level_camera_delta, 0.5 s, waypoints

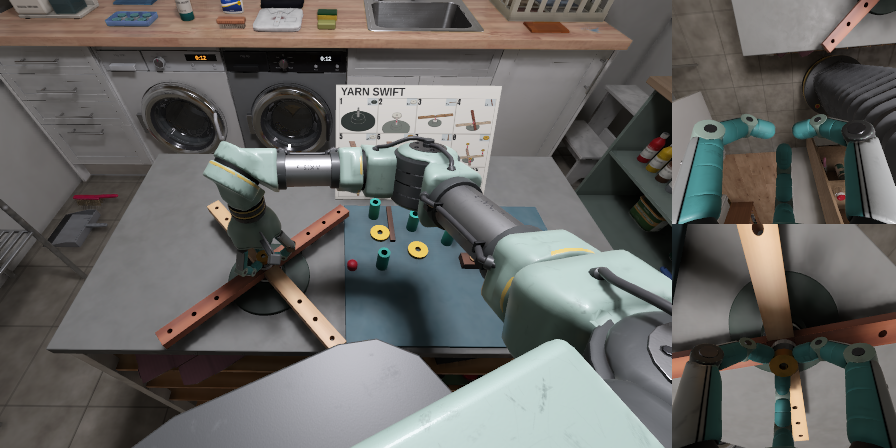R -146 557 369, 0 100 0, -100 0 -3, 24, tips 0 -20 131, 18 9 131, -18 8 131. L -434 334 121, 0 100 0, 91 0 42, 22, tips 0 19 133, 17 -10 133, -16 -10 133. Base. Head -24 50. Camera 628, 0 77 64, 100 0 0

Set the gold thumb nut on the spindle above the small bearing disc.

R500500500500500500510t500494500i505503500m495503501 L500500500500500500501t500501500i500500500m500499500 B500500500
